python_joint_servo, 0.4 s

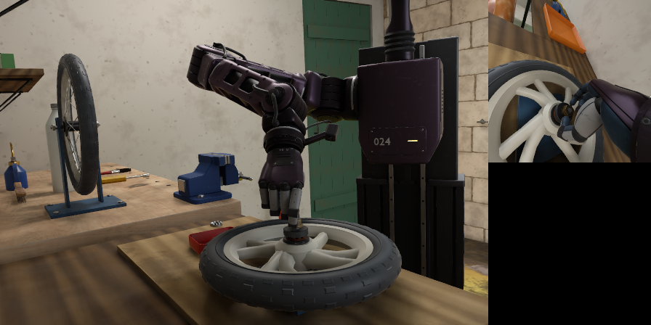R joints 114 42 -123 117 61 -49 70, 503 -97 106, -1 0 -100, 95 32 -1, 14, tips 14 21 91, 14 58 92, 5 36 62, -8 34 55, -18 33 48. Torso joints 637. Base. Camera 1036 119 278, -87 -48 -12, -48 88 -6
arm.servo_j([1.981, 0.739, -2.147, 2.048, 1.072, -0.849, 1.219])
arm.gripper.move(0.014)
arm.move_thumb(0.014, 0.021, 0.091)
arm.move_index(0.014, 0.058, 0.092)
arm.move_middle(0.005, 0.036, 0.062)
arm.move_ring(-0.008, 0.034, 0.055)
arm.move_little(-0.018, 0.033, 0.048)
torso.move(0.637)
base.move(0.000, 0.000, 0.000)

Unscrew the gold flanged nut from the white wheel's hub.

arm.servo_j([2.049, 0.424, -2.217, 1.989, 1.220, -1.319, 2.154])
arm.move_little(-0.018, 0.033, 0.050)
torso.move(0.635)
